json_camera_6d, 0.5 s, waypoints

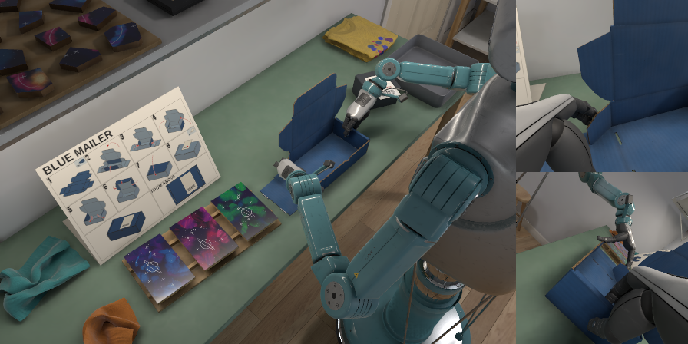R 291 -124 1446, -19 69 70, -70 40 -59, 0, tips 15 38 124, 16 60 124, 6 45 63. L 122 8 1328, 40 17 90, 75 51 -42, 96, tips 14 36 106, 21 -107 122, 4 -100 126. Base. Camera 1856, 1 -63 -77
{"right": {"position": [0.291, -0.124, 1.446], "rotation": [0.685, 0.605, -0.406, -0.702, 0.400, -0.589], "gripper": 0.000, "thumb": [0.015, 0.038, 0.124], "index": [0.016, 0.060, 0.124], "middle": [0.006, 0.045, 0.063]}, "left": {"position": [0.122, 0.008, 1.328], "rotation": [0.534, -0.842, -0.079, 0.747, 0.513, -0.422], "gripper": 0.096, "thumb": [0.014, 0.036, 0.106], "index": [0.021, -0.107, 0.122], "middle": [0.004, -0.100, 0.126]}, "base": [0.000, 0.000, 0.000]}

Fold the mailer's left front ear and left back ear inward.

{"right": {"position": [0.292, -0.120, 1.451], "rotation": [0.686, 0.599, -0.412, -0.704, 0.403, -0.585], "gripper": 0.000, "thumb": [0.015, 0.044, 0.122], "index": [0.016, 0.058, 0.124], "middle": [0.006, 0.044, 0.064]}, "left": {"position": [0.128, 0.006, 1.337], "rotation": [0.540, -0.840, -0.051, 0.755, 0.511, -0.410], "gripper": 0.096, "thumb": [0.016, 0.031, 0.110], "index": [0.021, -0.107, 0.123], "middle": [0.004, -0.101, 0.125]}, "base": [0.000, 0.000, 0.000]}
